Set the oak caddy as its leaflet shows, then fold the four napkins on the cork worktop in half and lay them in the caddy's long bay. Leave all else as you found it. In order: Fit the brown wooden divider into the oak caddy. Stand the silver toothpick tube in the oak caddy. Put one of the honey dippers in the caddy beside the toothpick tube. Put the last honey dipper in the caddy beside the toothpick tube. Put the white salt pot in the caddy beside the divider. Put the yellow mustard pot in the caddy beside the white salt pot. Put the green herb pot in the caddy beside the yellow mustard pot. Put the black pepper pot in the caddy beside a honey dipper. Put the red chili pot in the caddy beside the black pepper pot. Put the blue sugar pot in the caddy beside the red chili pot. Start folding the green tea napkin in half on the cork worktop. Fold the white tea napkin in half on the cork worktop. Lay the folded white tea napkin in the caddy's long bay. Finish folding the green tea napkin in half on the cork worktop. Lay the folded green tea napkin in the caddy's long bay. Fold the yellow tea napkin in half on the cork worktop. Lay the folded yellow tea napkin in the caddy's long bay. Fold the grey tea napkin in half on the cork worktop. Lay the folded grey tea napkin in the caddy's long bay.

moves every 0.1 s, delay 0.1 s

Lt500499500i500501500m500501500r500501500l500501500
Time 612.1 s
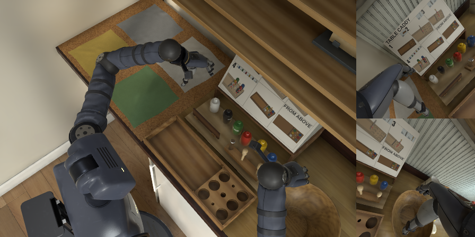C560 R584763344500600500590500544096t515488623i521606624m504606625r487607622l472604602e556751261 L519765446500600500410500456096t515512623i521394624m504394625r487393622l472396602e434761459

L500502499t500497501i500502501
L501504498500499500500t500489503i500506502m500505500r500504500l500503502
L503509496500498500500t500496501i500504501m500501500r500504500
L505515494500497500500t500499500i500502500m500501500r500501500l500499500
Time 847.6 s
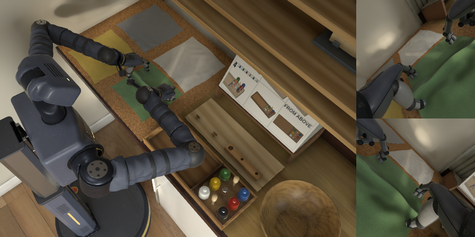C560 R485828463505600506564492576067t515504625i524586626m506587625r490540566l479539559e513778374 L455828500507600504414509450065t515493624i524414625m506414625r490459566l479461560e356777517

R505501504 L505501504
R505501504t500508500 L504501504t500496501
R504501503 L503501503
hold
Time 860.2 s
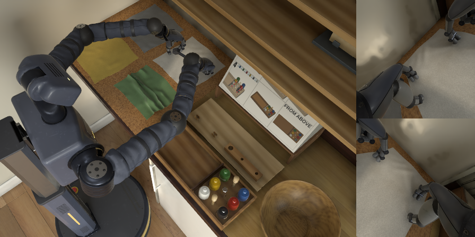C560 R528828497497600497564505577043t514518624i524576625m506576625r490540566l479539559e497773401 L497828535496600498414495450043t514482624i524424626m506424625r490460566l479461559e398782516

R497501497 L497502498
R497501497 L496502497
R496501497 L496502496
R496501497 L496502496i500501499m501503499
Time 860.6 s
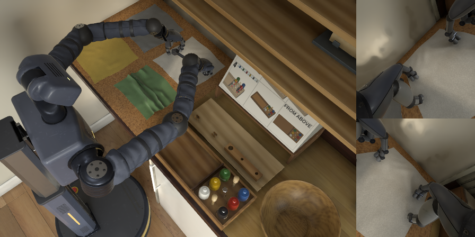C560 R526828496497600497564504577044t514518624i524576625m506578625r490540566l479539559e499773400 L496828534496600498414496450045t514482624i524424626m506421626r490460566l479461559e396782516

R496501497 L496502496i500500499m501504499
R496501497 L496502496m501504499
R496501496m500497500 L496501496m500504500
R496501496 L495501496
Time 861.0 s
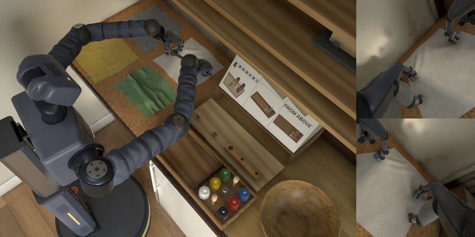C560 R525828496497600497564504577044t514518624i524576625m506578625r490540566l479539559e500773398 L495828533496600498414496450044t514482624i524424625m507422625r490460566l479461559e395782517

R496501496 L496501497m500503500
R496502497m500497500 L496501497
R497502498m500497500 L497502497
R498502498m500496500 L498502498m499503500
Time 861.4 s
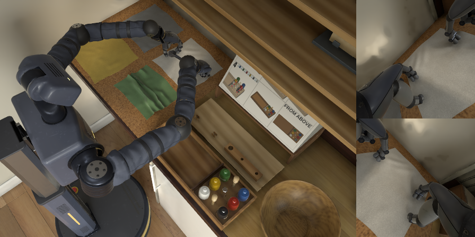C560 R523828494497600497564504577044t514518624i524576625m506578625r490540566l479539559e501773396 L493828531496600498414496450043t514482624i524424625m507424625r490460566l479461559e393782517

R498502498
L499501499
hold
Rm500495500
